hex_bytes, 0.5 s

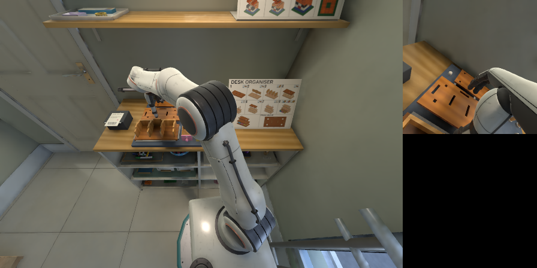R -269 534 662, 1 100 2, -1 -2 100, 110, tips 21 1 177, 34 133 178, 9 132 178, -14 57 94, -30 55 85. Base. Camera 655, 0 77 64, 100 0 0

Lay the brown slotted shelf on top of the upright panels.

7FF8FB92885B7FA802251800800800800800800800800800800800800800800800800800800
